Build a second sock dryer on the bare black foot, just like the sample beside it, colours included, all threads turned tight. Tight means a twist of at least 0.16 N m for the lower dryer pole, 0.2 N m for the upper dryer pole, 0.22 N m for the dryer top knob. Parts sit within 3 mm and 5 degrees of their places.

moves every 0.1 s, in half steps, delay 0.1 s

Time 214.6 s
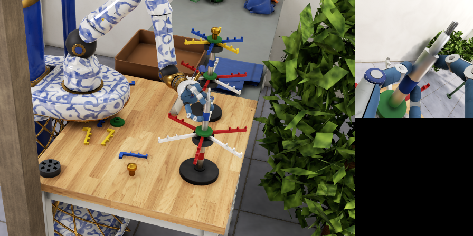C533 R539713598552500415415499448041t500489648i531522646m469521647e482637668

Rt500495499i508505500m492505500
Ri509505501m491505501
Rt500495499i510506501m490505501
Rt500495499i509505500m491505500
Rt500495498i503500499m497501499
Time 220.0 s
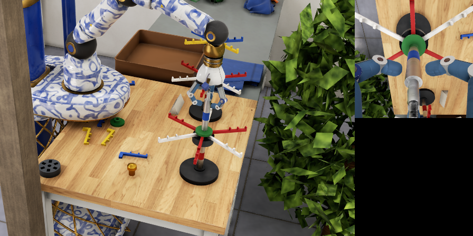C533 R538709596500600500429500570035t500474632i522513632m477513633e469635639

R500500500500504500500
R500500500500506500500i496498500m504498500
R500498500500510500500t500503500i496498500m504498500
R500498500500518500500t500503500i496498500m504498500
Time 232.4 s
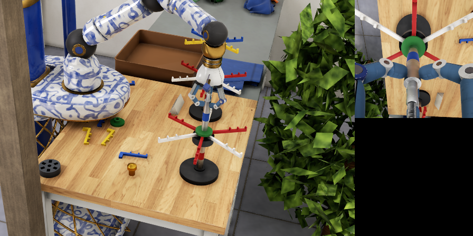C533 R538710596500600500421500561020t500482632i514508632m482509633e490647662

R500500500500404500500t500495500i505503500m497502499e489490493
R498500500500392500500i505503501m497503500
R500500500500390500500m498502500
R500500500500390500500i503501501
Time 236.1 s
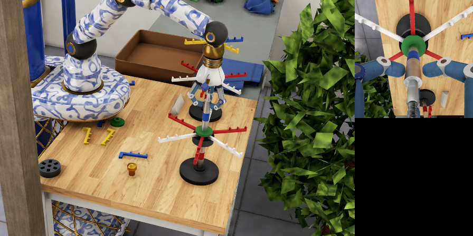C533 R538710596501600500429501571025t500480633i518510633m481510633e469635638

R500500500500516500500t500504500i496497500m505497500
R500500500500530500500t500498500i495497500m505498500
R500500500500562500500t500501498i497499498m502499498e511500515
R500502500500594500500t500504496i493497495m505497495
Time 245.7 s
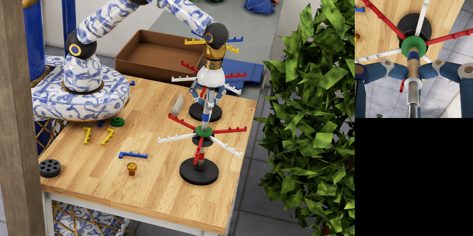C533 R539711596500600500584500446016t500483631i514507632m486509632e478638650

R496498499500614500500
R496498499500614500500
R496498499500612500500
R496498499500612500500i489497494m508492494
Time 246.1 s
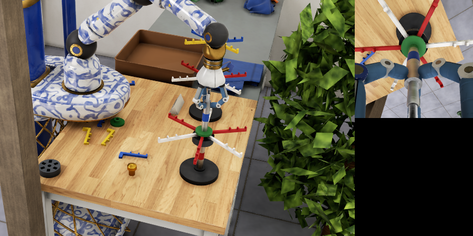C533 R539711596500600500514500401016t500483631i514507632m486509632e481639653

R497498497500612500500e516512518
R496498499500612500500
R496498499500612500500
R498498500498612500500
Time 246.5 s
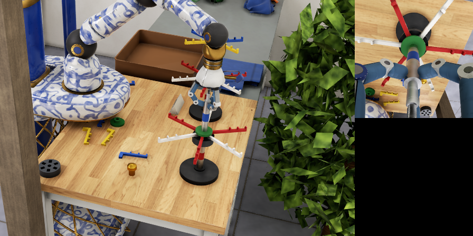C533 R538711596500600500435500424016t500482632i514506632m486508632e484641657

R498498500498612500500
R498498500500612500500
R499498498500612500500e519520515
R499498498500612500500
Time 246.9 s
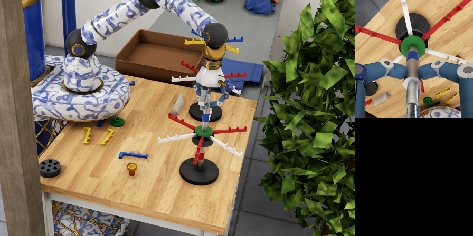C533 R538711596500600500400500498016t500482632i513507632m485507632e487644660

R498498500500610500500
R500498498498594500500
R500498498498576500500
R499498498500544500500
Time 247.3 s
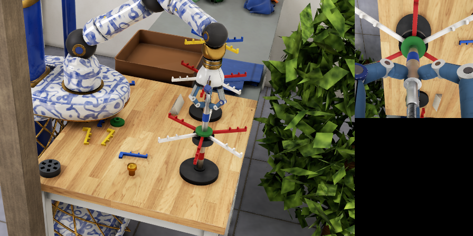C533 R538711596500600499426500567016t500483632i513507632m485508632e491648663

Ri491496494m510493492
hold
hold
R501496496500496500500t500503498i495498497m506496496
R500494498500490500500t500499500i499500500m501500500
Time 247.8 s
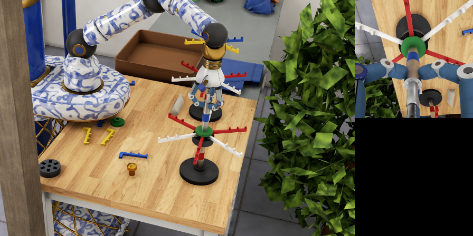C533 R538711597500600500435500576016t500483632i513507632m485508632e491649663

R499494498500478500500i501500500m499500500
R499496498500462500500t500498500i501500500m499500500
R500498498500430500500t500498500i502501499m499501499
R500500500500400500500t500497500i503501499m499501499e488488491
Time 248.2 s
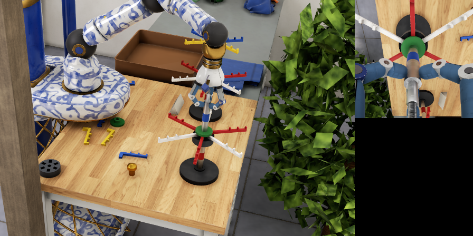C533 R538710596500600500424500565020t500481632i514508633m482509633e491648663

R498500500500386500500t500496500i506503500m497503499
R500500502500384500500
R500500502500384500500m498502500
R500500500500384500500m500501500
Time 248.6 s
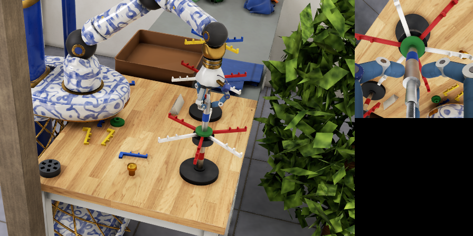C533 R538710596500600499401500489028t500477632i518510632m480511632e487644660

R500500500502384500500t500500501i501501500e489488487
R500500500500384500500
R500500500500386500500
R500500500500386500500
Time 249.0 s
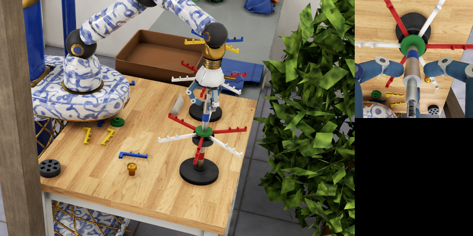C533 R538710596500600500445500417030t500477633i520512633m480512632e484641657

R500500500500384500500
R500500502500384500500
R500498502502384500500
R500498500500384500500
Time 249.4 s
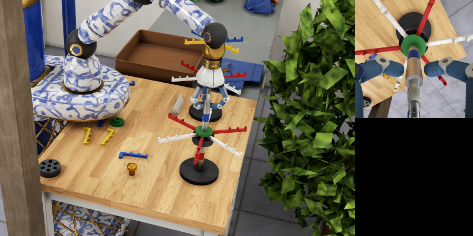C533 R538711596501600499528499404030t500477633i520512633m480512632e480638653

R500500498500384500500e491498488
R500500500500384502500
R501500502500384502500
R500500500500384500500
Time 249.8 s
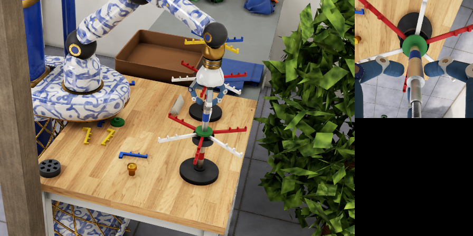C533 R538710596500600500592500460030t500477633i520512633m480512632e478637650

R500500500502386500500
R500500500502388500500
R500500500500402500500
R500500502500422500500
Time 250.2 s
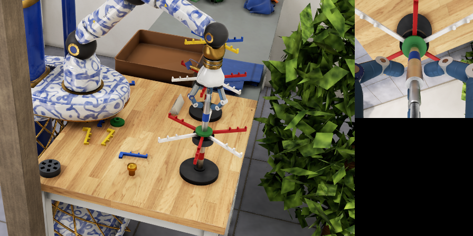C533 R538710596500600500590500544030t500477633i520512633m480512632e475636646

R500498502500456500500
R500500500500486500500
R500500500
hold
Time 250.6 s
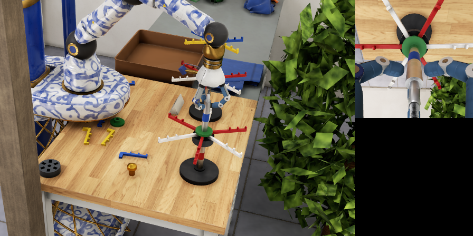C533 R538710596500600500567500574030t500477633i520512633m480512632e473636645

Rt500503500i498498500m502499500
R500500500500502500500t500505500i496497500m504498500
R500500500500504500500t500505500
R502500500500504500500t500504500i495498500m504498500
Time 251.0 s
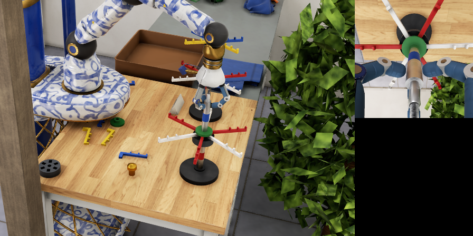C533 R538710596500600500568500573025t500480633i518510633m482511632e474636645

R502500500500504500500t500503500i495498500m504498500
R500500500500508500500t500504500i495498500m504498500
R500500500500510500500t500499499i499500499m500499500
R500502500500512500500t500505495i491495493m508495494
